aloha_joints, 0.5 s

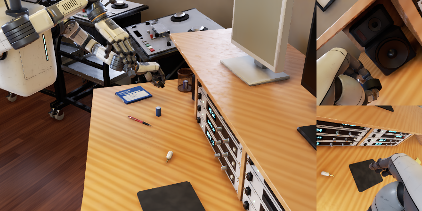R joints 114 7 -84 92 -103 95 -96, 437 74 399, 0 0 -100, 100 0 0, 96, tips 15 -12 123, 21 106 124, 4 106 125, -13 107 122, -28 104 102. L joints -33 46 9 125 -21 -73 86, 348 449 126, 29 37 -88, -51 -72 -47, 3, tips 15 -35 125, 15 -60 125, 7 -45 63, -10 -43 56, -22 -42 51. Torso joints 588. Camera 1234 -877 916, -49 72 -49, 83 55 -2
[-0.576, 0.810, 0.151, 2.178, -0.372, -1.281, 1.495, 0.03, 0.015, -0.035, 0.125, 0.015, -0.060, 0.125, 0.007, -0.045, 0.063, -0.010, -0.043, 0.056, -0.022, -0.042, 0.051, 1.989, 0.117, -1.459, 1.605, -1.794, 1.660, -1.675, 1.00, 0.015, -0.012, 0.123, 0.021, 0.106, 0.124, 0.004, 0.106, 0.125, -0.013, 0.107, 0.122, -0.028, 0.104, 0.102, 0.588]

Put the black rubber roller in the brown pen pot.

[-0.635, 0.820, 0.347, 1.938, -0.422, -1.194, 1.615, 0.00, 0.016, -0.049, 0.120, 0.018, -0.046, 0.121, 0.007, -0.045, 0.063, -0.011, -0.042, 0.056, -0.022, -0.042, 0.051, 1.990, 0.117, -1.459, 1.604, -1.794, 1.661, -1.676, 1.00, 0.015, -0.012, 0.123, 0.021, 0.106, 0.124, 0.004, 0.106, 0.125, -0.013, 0.107, 0.122, -0.028, 0.104, 0.102, 0.588]
